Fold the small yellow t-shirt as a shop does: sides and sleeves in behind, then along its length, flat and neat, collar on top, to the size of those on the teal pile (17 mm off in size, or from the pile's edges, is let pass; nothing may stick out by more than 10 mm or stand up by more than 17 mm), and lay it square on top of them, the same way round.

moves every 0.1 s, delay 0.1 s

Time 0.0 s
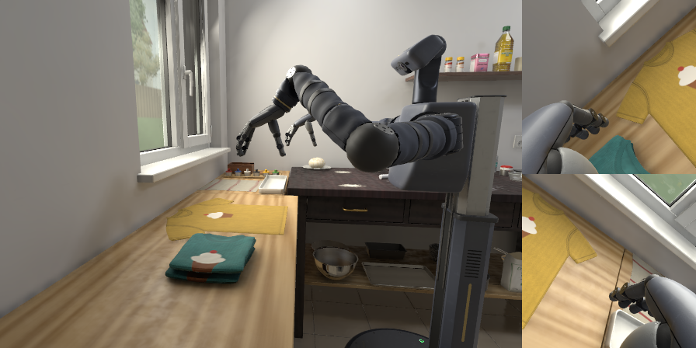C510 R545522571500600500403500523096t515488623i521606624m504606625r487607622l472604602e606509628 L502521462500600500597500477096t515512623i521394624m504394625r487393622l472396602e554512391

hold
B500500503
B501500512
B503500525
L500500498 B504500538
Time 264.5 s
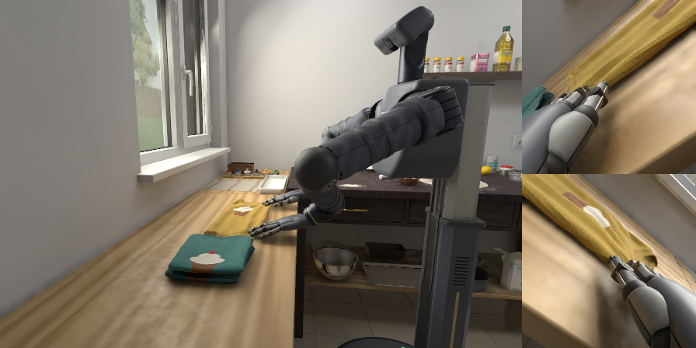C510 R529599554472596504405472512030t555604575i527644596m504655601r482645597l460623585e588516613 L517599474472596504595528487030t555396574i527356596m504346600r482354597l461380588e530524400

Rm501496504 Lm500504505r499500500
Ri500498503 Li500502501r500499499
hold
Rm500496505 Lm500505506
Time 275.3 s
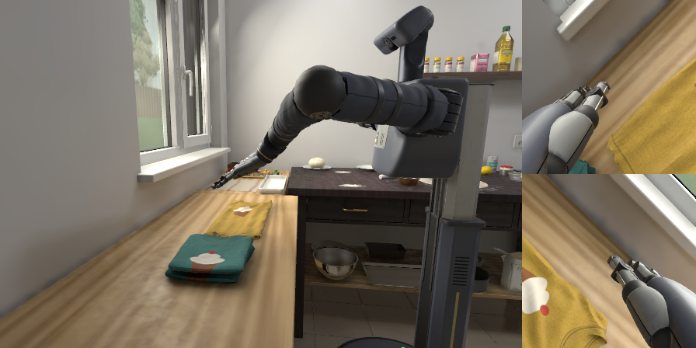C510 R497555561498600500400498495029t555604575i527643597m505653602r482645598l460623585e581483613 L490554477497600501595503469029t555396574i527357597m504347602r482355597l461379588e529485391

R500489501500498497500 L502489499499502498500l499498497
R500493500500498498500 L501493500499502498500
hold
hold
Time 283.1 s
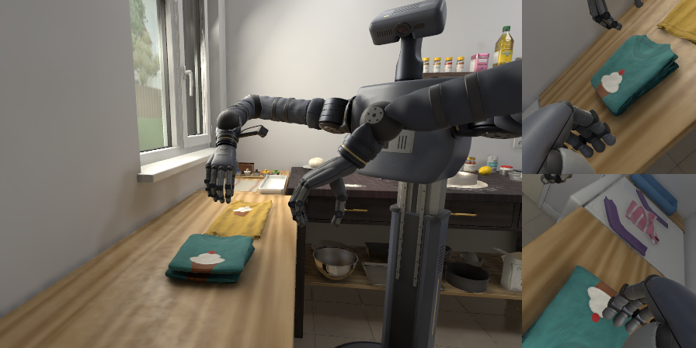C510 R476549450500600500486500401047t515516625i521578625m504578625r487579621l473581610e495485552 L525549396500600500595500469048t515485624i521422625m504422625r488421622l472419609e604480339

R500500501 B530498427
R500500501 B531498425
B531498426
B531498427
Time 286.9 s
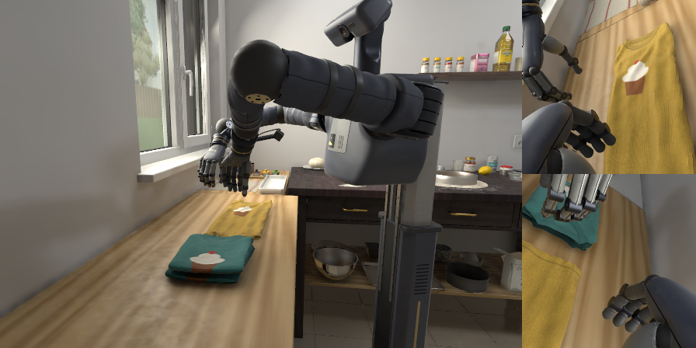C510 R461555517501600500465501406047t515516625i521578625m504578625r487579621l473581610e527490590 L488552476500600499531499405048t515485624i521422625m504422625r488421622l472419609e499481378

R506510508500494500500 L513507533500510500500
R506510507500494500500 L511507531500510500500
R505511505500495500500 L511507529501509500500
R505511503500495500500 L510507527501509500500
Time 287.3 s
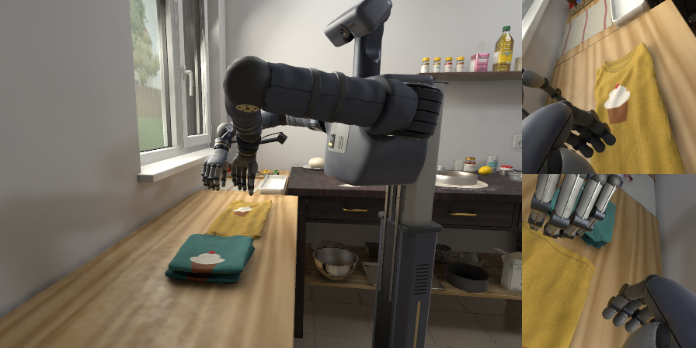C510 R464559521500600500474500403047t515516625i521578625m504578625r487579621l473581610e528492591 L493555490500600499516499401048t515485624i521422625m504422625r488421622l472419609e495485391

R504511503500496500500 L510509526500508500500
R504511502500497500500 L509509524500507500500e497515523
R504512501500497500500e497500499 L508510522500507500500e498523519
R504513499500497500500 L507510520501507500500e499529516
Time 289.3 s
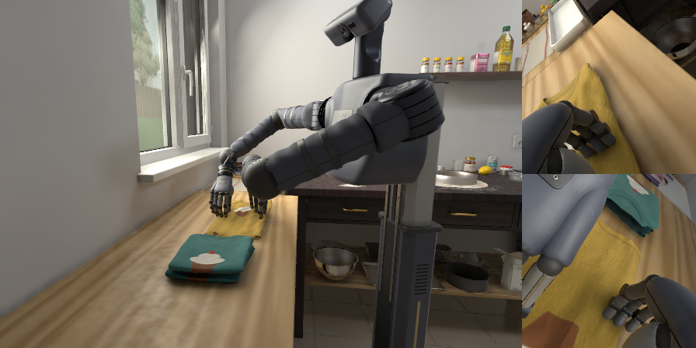C510 R469584521500600500487500401047t515516625i521578625m504578625r487579621l473581610e522496588 L502584517500600500488500401048t515485624i521422625m504422625r488421622l472419609e504532414

hold
hold
R500502500 L500502500
R500504500 L500504500e504508501
R500504500 L500504500e506511501
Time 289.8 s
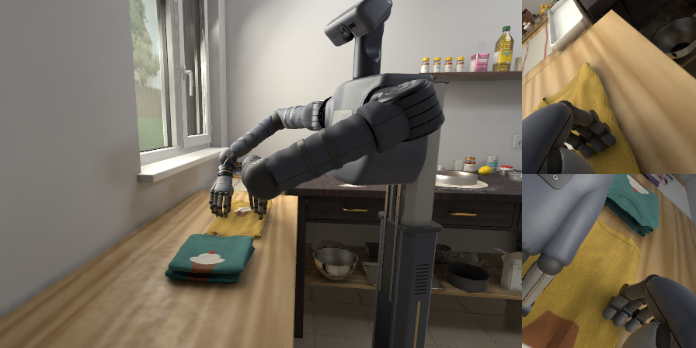C510 R468584521500600500486500401047t515516625i521578625m504578625r487579621l473581610e522496588 L502585517500600500488500401048t515485624i521422625m504422625r488421622l472419609e504533414

R500503500 L500503500e505510501
Le503505501
hold
Rt499499499
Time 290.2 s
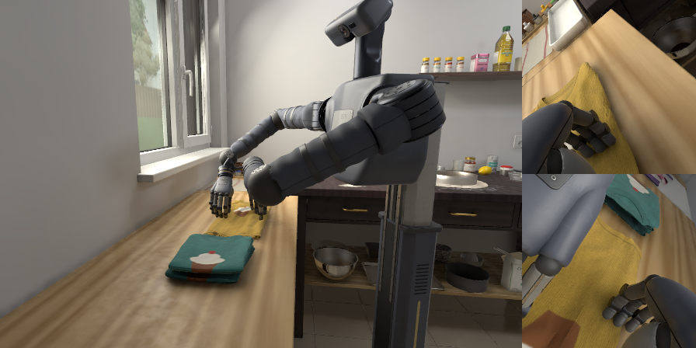C510 R468585521500600500486500401048t515516625i521578625m504578625r487579621l473581610e522496588 L502585517500600500488500401048t515485624i521422625m504422625r488421622l472419609e506535414

hold
Lm499499501
Rt500505500i500495500m500496500r500495500l500496500 Lt500495500i500505500m500504501r500505500l500506500
hold
Rm500496500r500495500 Lt500495500m500505500r500505500l500505500
Rt500504500i500496500m500496500r500495500l500497500 Lt500496500i500505500m500505500r500505500l500505500
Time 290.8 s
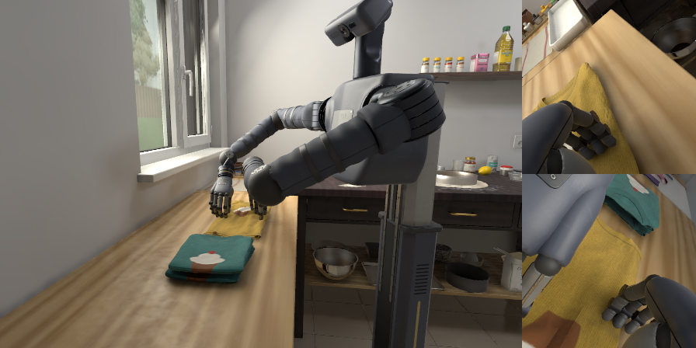C510 R468585521500600500486500401041t515518624i521574625m504575625r488575621l473577609e522496588 L503585517500600500488500401041t515482624i521426625m504425626r488425622l472425609e506535415

Ri500496500m500496500r500495500l500496500 Lt500496500i500505500m500505500r500505500l500505500
Rt500503500i500496500m500496500r500495500 Lt500496500i500505500m500505500r500506500l500505500
Rt500504500i500495500m500496500r500495500l500496500 Lt500495500i500505500m500505500r500506500l500505500
Rm500496500r500495500l500496500 Lt500495500i500505500m500505500r500506500l500505500
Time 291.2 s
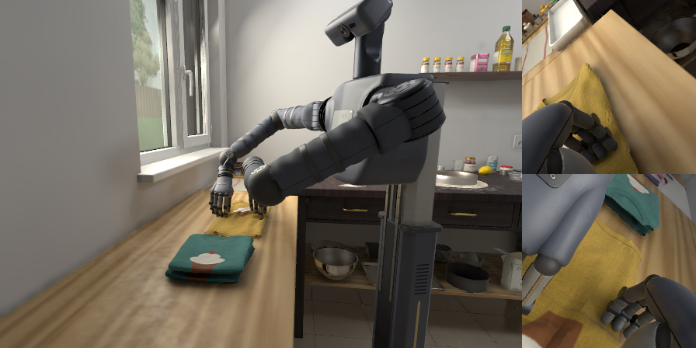C510 R468585521500600500486500401035t515520624i521570625m504570625r488569621l473574609e522496588 L503585517500600500488500401032t515478624i521431625m504431625r488431622l472430609e506535415

Rt500504500i500495500m500496500r500495500l500496500 Lt500495500i500505500m500505500r500506500l500505500
Rt500504500i500495500m500496501r500495500l500495500 Lt500495500i500505500m500505500r500506500l500505500
Rt500504500i500495500m500496501r500495500l500495500 Lt500494500i500505500m500505500r500506500l500505500
Rt500505500i500495500m500496500r500495500l500494500 Lt500494500i500505500m500505500r500506500l500505500
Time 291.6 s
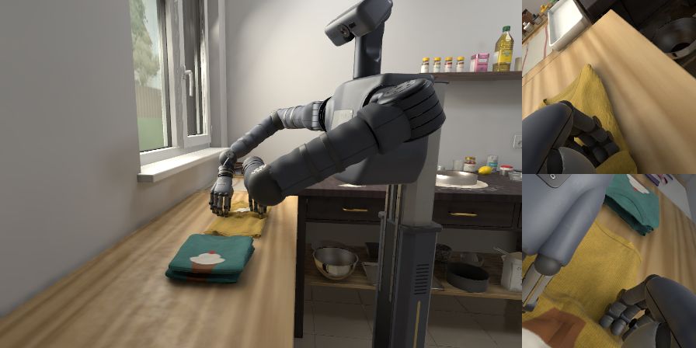C510 R468585521500600500486500401026t515524624i521565625m504565625r488562622l472568610e522496588 L503585517500600500488500401022t515474625i521436626m504436625r488439622l472437609e506535415

Rt500505500i500495500m500495500r500495500l500494500 Lt500494500i500506500m500505500r500506500l500505500
Rt500505500i500495500m500495500r500495500l500494500 Lt500493500i500506500m500505500r500506500l501505500
Rt500505500i500494500m500496500r500495500l500494500 Lt500492500i500506500m500505500r500506499l501505500
Rt500506500i500494500m500495500r500495500l500494500 Lt501491499i500507500m500505500r500506499l500505500
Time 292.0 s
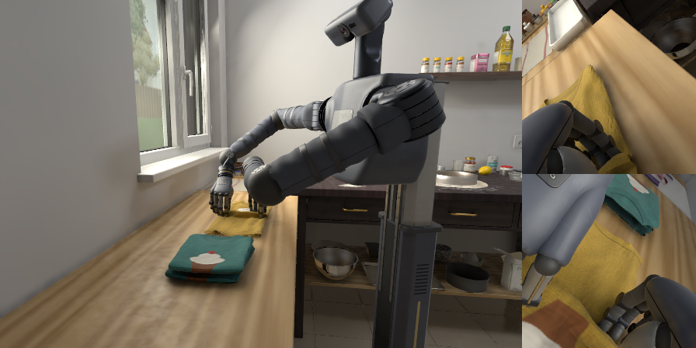C510 R468585521500600500486500401017t515528625i521560626m504560625r487556622l472560610e521496588 L503585517500600500488500401012t514469625i521442626m504442626r488446622l472443609e506535415

Rt500506500i500493500m500495500r500495500l500494500 Lt501495499i500508499m500506500r500506500l500505500
Rt500507499i500493499m500495500r500495500l501494500 Li500509498m500506499l500505500
Rt499508499i500492498m500494499r500495500l501494500 Li500505499m500507499l500504500
Rt499508499i500492498m500494500l500495499 Lm500507499r500502499
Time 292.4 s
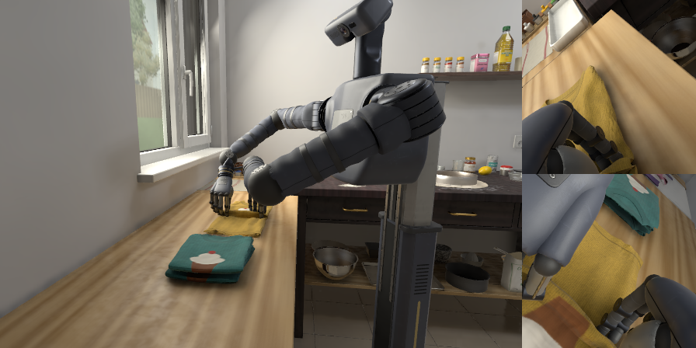C510 R468584521500600500486500401009t516531625i521554626m504556626r487550622l472553610e521496588 L503585517500600500488500401008t515469626i521447626m504446626r488452622l472449609e506535415

Rt500503499m500494499 Lt500493498i500504499m500505499
Ri499498499m500494499 Lt502477493i499513496m501505497
Rt500515496i499493497m500496498 Lt504464486i498519492m501508495
Rt502529490i498486494m501494496 Lt506456478i498523488m501511493
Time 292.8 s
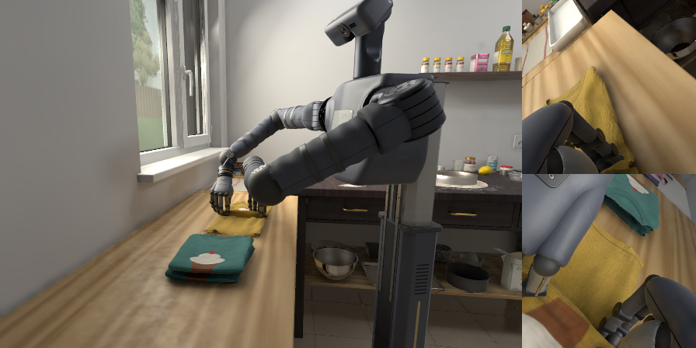C510 R468584521500600500486500401006t516530625i521552626m504552626r487547622l472549609e521496587 L503585517500600500488500401003t515467625i521449626m504449626r487452622l472451609e506535415

Rt504541481i498479490m501491494 Li497523489
Rt505540480i498478489m501489494
hold
Ri498477489
Rt504539480
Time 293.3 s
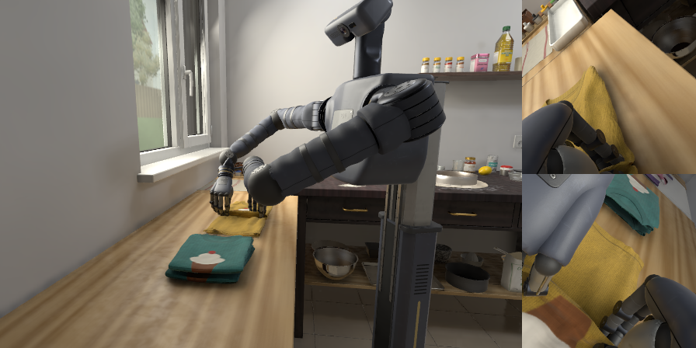C510 R468585521500600500486500401002t516535625i521552626m503552625r487547622l472549609e522496588 L502585517500600500488500401002t515466625i521450626m504448626r487452622l472451609e506535415

hold
Ri497476489
hold
Rm502488494
Rt504540479
hold
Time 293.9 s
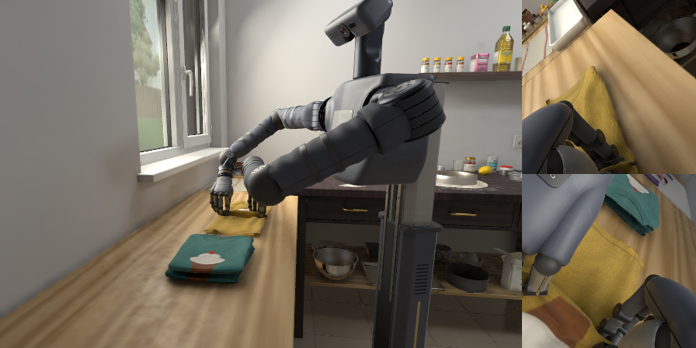C510 R468585521500600500486500401002t516535625i522551626m505552625r487547622l472549609e522496588 L502585517500600500488500401002t515466625i521450626m504448626r487452622l472451609e506535415

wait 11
L500502500
R501501500 L500501499
R501499499501499499500 L500499499501500500500
R500497499502499499500 L499497499
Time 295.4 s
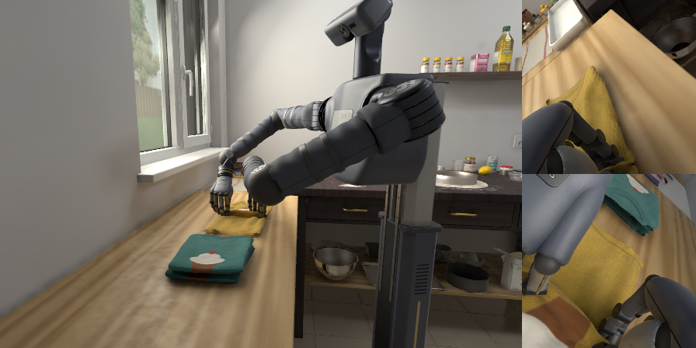C510 R468584521500600500487501401002t517535625i522551626m507552625r487547622l472549609e521496587 L502584517500600500488500401002t515466625i521450626m504448626r487452622l472451609e506535414

R500494497502500500500 L499494498502500500500
R499492496502500500500e501500500 L499491497502500500500
R499490494503500500500e499500499 L500489495503500500500
R499489493504500500500 L500489494503500499500
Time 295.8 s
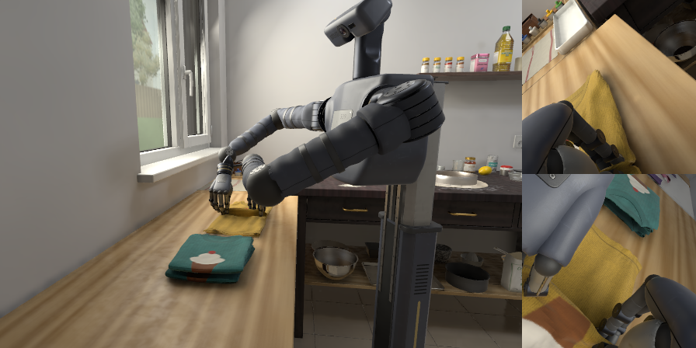C510 R468581520501600504487504401001t517535625i522551626m507552625r487547622l472549609e521496587 L502581516500600503488503401002t515466625i521450626m504448626r487452622l472451609e505535411

R498489492504500500500 L499489493504500499500
R498490491504500499500 L498490493504500500500
R498491489503500499500 L498490492504500500500
R498491488503500499500 L498491490503500499500
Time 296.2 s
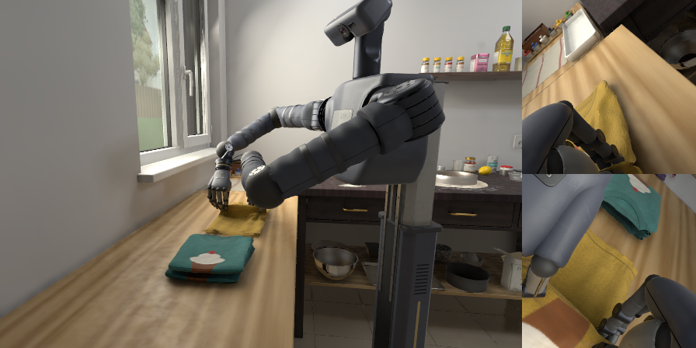C510 R467577516502600510487510401002t517535625i522551626m507552626r487547622l472549609e518494586 L501576513501600509488509401002t515466625i521449626m504448626r487452622l472451609e505535406

R497491487504500500500 L498491489504500499500
R497491486504500500500 L498492488504501499500e498496483
R498493486504500499500 L498493486503500500500e497495482
R498495486504500499500 L498494486503500500500e500498482
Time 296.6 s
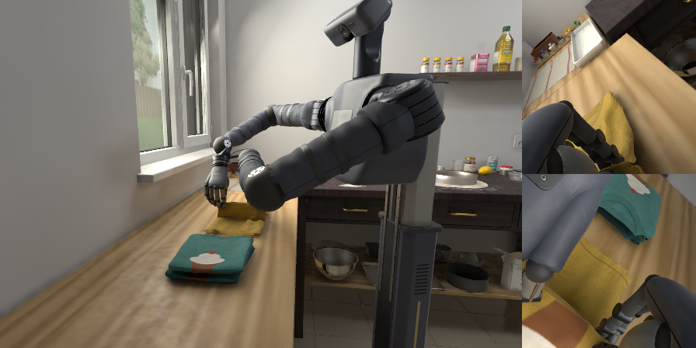C510 R466573511503599515487516402002t516535625i522551626m507552626r487547622l472549609e513492582 L500573508502599514488514402002t515466625i521449626m504448626r487452622l472451609e504534399

R497496486503500500500 L498496487503500499500e502501483
R497497486502500500500 L497497487503500499500
R498498486503500500500 L498497487503500499500
R498497486503500500500e486492487 L498497486503500500500
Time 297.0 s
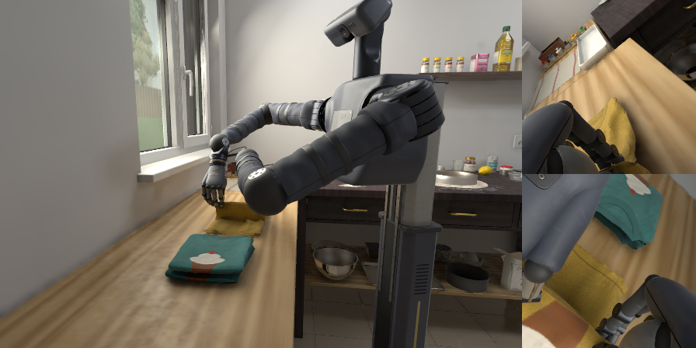C510 R465572505503598520487520403002t516535625i522551626m507552626r487547622l472549609e507490578 L499571502503598519488519403002t515465625i521449626m504448626r487452622l472451609e505535392

R498497485502500500500 L498498486503500500500
R497498485502500500500 L497498485
R497499485503500499500 L497498485502500499500
R498499486 L497499485503500499500
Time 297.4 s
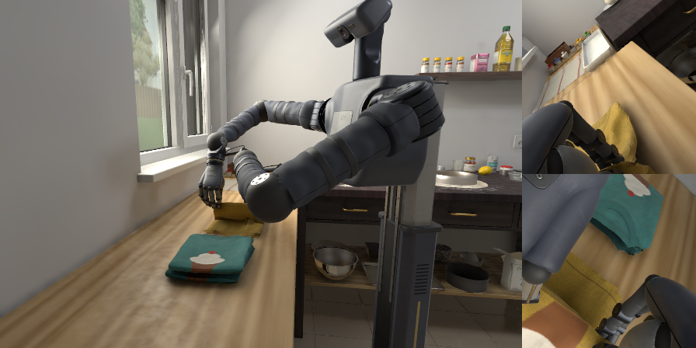C510 R464571499504597524487524404002t516535625i522551626m507552626r487547622l472549609e501487572 L498570496503597522488523403002t515465625i521449626m504448626r487452622l472451609e507536385

R498499485502500500500 L498499485
R497499484502500500500 L498499485502500500500
R498499486502500500500 L498499486
R498499488 L498500488501500500500
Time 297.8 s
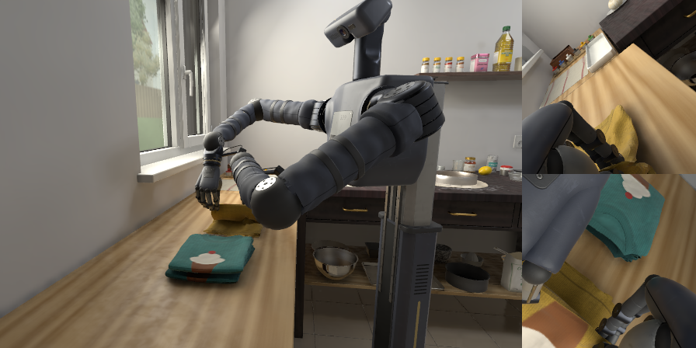C510 R462571493504596526487527405002t516535625i522551626m507552626r487547622l472549609e496486567 L497570490503597526488526404002t515465625i521449626m504448626r487452622l472451609e509536378

R498499490501500500500 L499500491501500500500
R499500492 L499500493501500500500
R499500495 L499499495
L499500497
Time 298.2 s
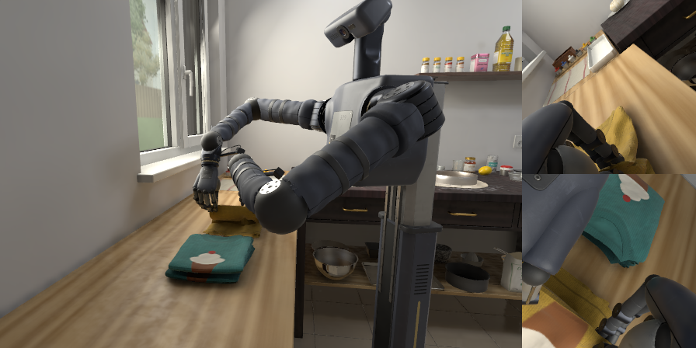C510 R462570489504596527487528405002t516535625i522551626m507552626r487547622l472549609e494486564 L497570487504596527488527404002t515465625i521449626m504448626r487452622l472451609e511537375

R500500499
hold
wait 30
R500500499 L500500498
R500500498501500500500 L500500497501500500500
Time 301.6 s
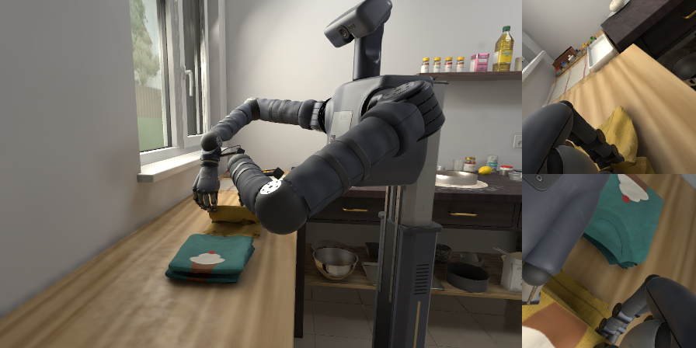C510 R462570489504596527487528405001t515535625i522550626m507553626r487547622l472549609e494486563 L496570487504596527488527404002t515465625i521449626m504448626r487452622l472451609e511537375

R500499495 L500499495
R499499493 L500499494
R498499491501500500500 L499499491501500500500
R499500489 L498500489
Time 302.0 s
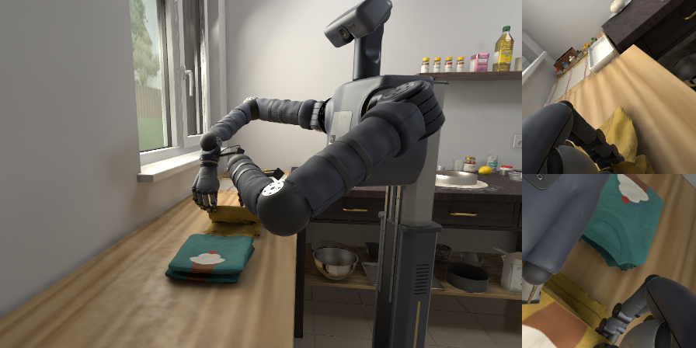C510 R461570487504596528487529405002t515535625i522550626m507553626r487547622l472549609e492485561 L496569484504596528488528405002t515465625i521449626m504448626r487452622l472451609e512537372

R499499486501500500500e491494485 L498499486501500500500
R498499484502500500500e490494483 L498499485502500500500
R497499484502500500500 L498499484502500499500
R498499484 L498499483502500499500
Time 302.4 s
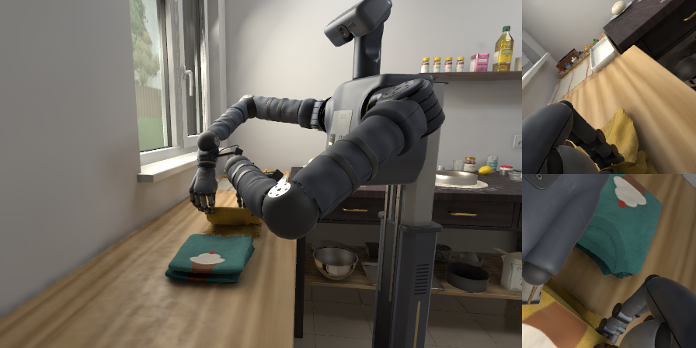C510 R461570481504595531487531406001t515535625i522550626m507553626r487547622l472549609e488484554 L495569478504595530488530405002t515465625i521449626m504448626r487452622l472451609e515537367

R498498484501500500500 L498498484
R498499484502500500500 L498499484501500500500
R498499484502500500500 L498499484501500500500
R498499484502500500500 L498498484502500500500
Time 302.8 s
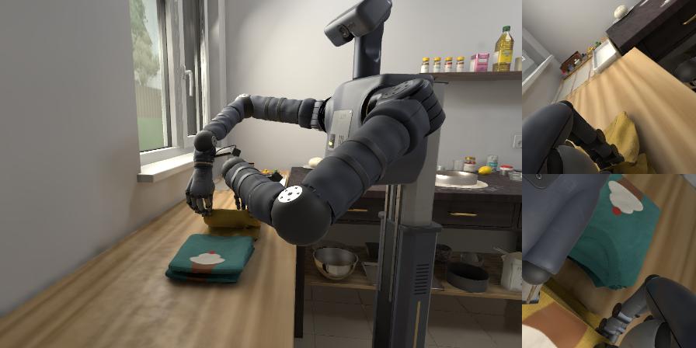C510 R459570474505594533487533406001t515535625i522550626m507553626r487547622l472549609e485484547 L494569471504595532488532406002t515465625i521449626m504448626r487452622l472451609e519537361

R499498484 L498498484
R498498484501500500500 L499498484501501499500
R498498484501500500500e494497481 L499498484501501499500e507496488
R498499483502500500500 L498499484502500500500e509496487
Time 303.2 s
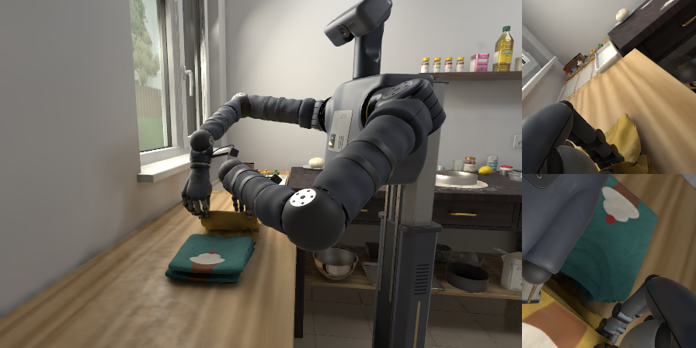C510 R459569467505594535487535407001t515535625i522550626m507553626r487547622l472549609e482483540 L494568465505594534488534407002t515465625i521449626m504448626r487452622l472451609e523536356

R498498483 L498498483
R499498484501500500500 L498498483501500500500
R499498484501500500500 L498498484501500499500
R498498484501500500500 L498498485502500499500
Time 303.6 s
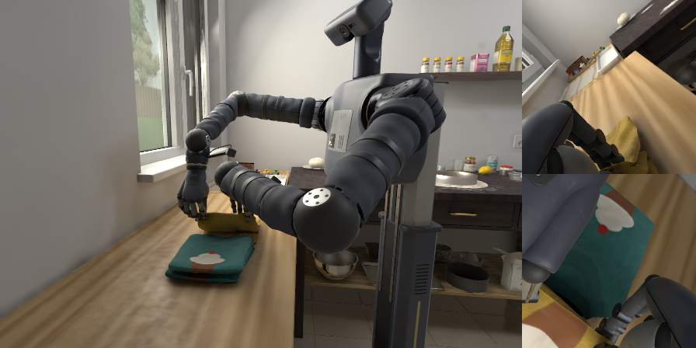C510 R458568460505593537487537408001t515535625i522550626m507553626r487547622l472549609e480483533 L493567457505593536488536408002t515465625i521449626m504448626r487452622l472451609e527535351

R498498484502499500500 L498498484
R498497484 L498498483501500500500
R498497483501500500500 L498498483501500500500
R498498484 L499498485501500500500
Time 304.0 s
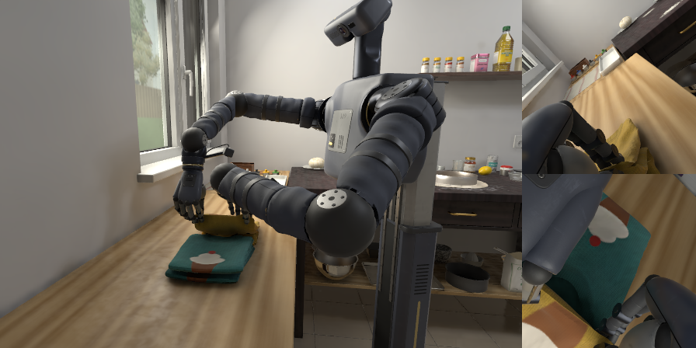C510 R457567453505592539488539409001t515535625i522550626m507553626r487547622l472549609e478483525 L492566450505592538488538408002t515465625i521449626m504447626r487452622l472451609e531534347

R498498486501500500500 L498497486501500500500
R499498488e499498485 L498497488501500500500
R499498490501500500500 L499498490501500500500
R499498493 L500499493
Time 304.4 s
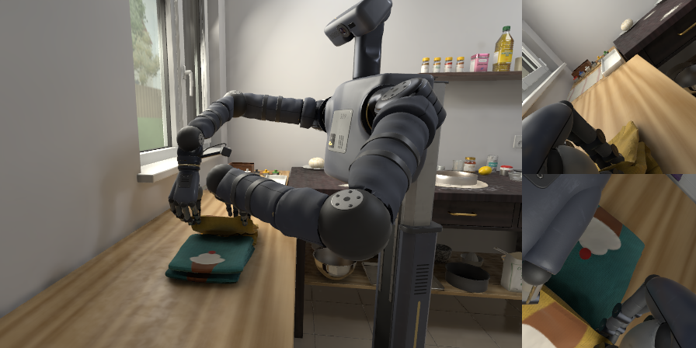C510 R456566447505592540488540409001t515535625i522550626m507553626r487547622l472549609e478483519 L491565445505592539488540409002t515465625i521449626m504447626r487452622l472451609e534534344

R500499496 L500499496
R500500498 L500500497
hold
hold
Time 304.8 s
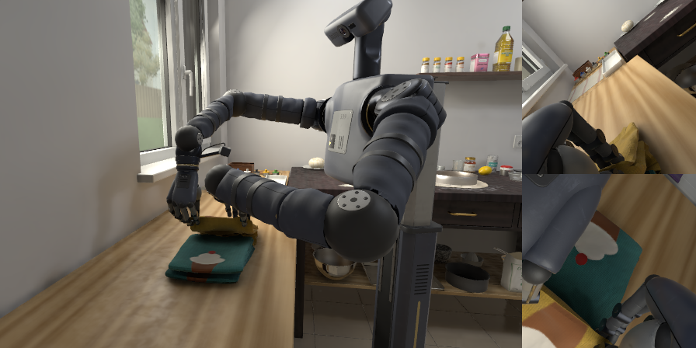C510 R456566446505591540488541409001t515535625i522550626m507553626r487547622l472549609e478483518 L491565443505592540488540409002t515465625i521449626m504447626r487452622l472451609e534534343

hold
hold
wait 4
R500499499501500499500 L500499499
R499499497 L500499498501500500500
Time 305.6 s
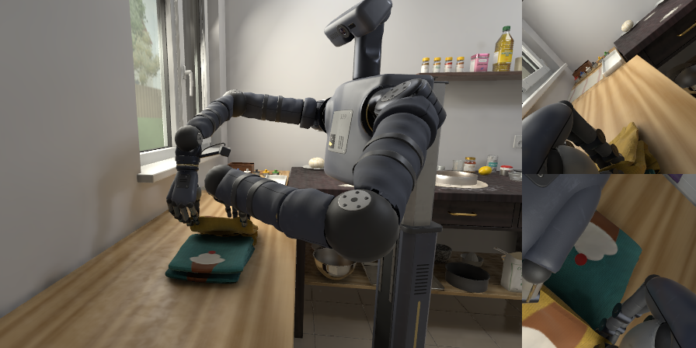C510 R456566446506591541488541410001t515535625i522550626m507553626r487547622l472549609e478483518 L491565443505592540488540409002t515465625i521449626m504447626r487452622l472451609e534534343

R499499495 L499498495
R500498493 L499498492
R500497490 L499497490
R499497488 L499497489
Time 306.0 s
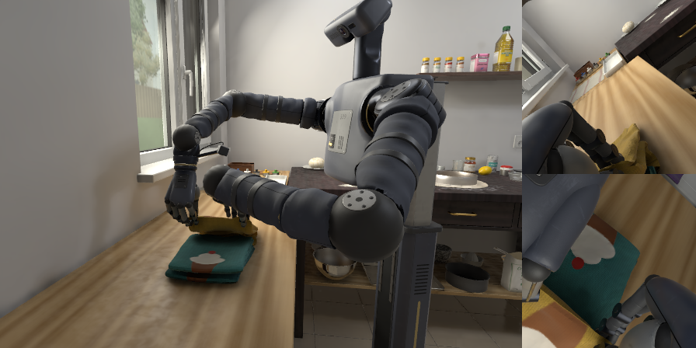C510 R455565443506591541488541410001t515535625i522550626m507553626r487547622l472549609e478484515 L490564440505591540488541409002t515465625i521449626m504447626r487452622l472451609e536533342

R499497487501500500500 L499497487501500500500
R498497486 L499497486e506494493
R499497486 L499497486
R499497487 L498497486
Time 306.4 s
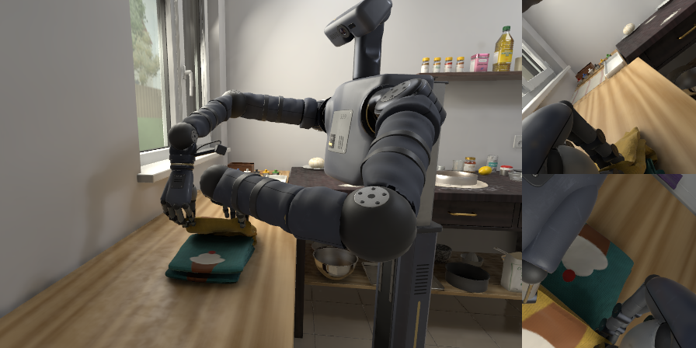C510 R455564437506591542488542410001t515535625i522550626m507553626r487547622l472549609e478484509 L490563434505591541488542410002t515465625i521449626m504447626r487452622l472451609e538531339

R499497487 L498497487
R498498487 L498497487
R498498486e502498484 L499498487
R499498486e502499484 L499498487
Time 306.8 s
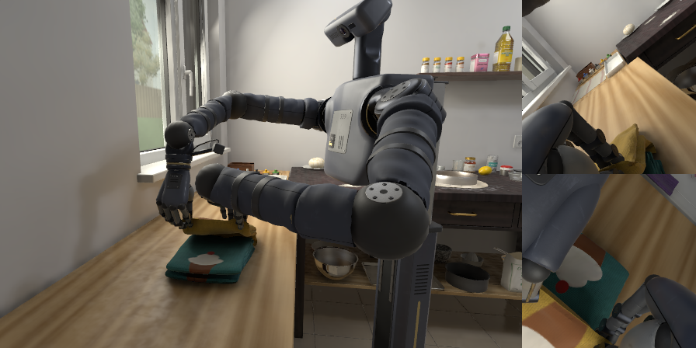C510 R454563431506591542488542410001t515535625i522550626m507553626r487547622l472549609e478485503 L489562428505591541488542410002t515465625i521449626m504447626r487452622l472451609e541530337

R499497486 L499498486
R499498487 L499498486
R498498487 L498498487
R499499487 L498498488
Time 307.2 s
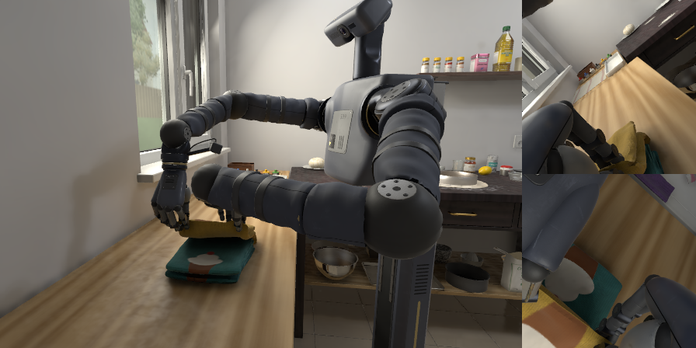C510 R453562425506591542488542410001t515535625i522550626m507553626r487547622l472549609e479486497 L488561422505591541488542410002t515465625i521449626m504447626r487452622l472451609e543528335

R499499487 L499499487
R499499488 L499499487
R499499490e502507491 L499499489
R499499492e501508492 L499499492
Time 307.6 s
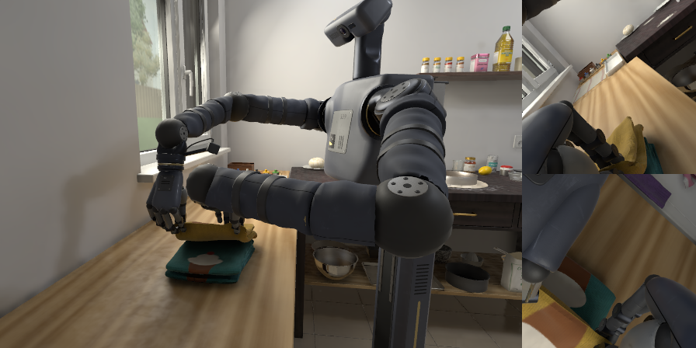C510 R453562420506591542488542410001t515535625i522550626m507553626r487547622l472549609e480488492 L488560417505591541488542410002t515465625i521449626m504447626r487452622l472451609e545527334

R499500495e500508494 L499500495
R499500497e500507497 L500500497
R499500499e500504499
Re500501500
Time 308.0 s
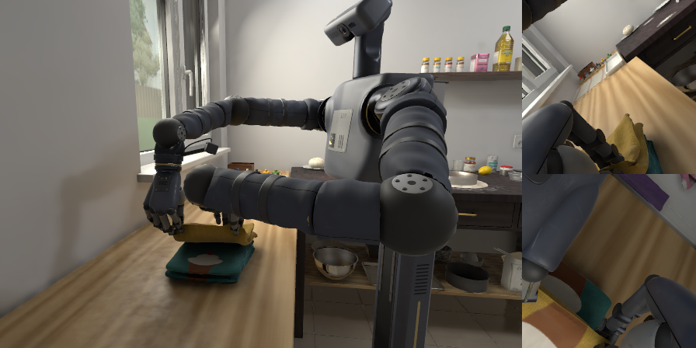C510 R452562418506591542488542410001t515535625i522550626m507553626r487547622l472549609e480491491 L487560416505591541488542410002t515465625i521449626m504447626r487452622l472451609e545527334

hold
R500499500501500500500
hold
R501500500
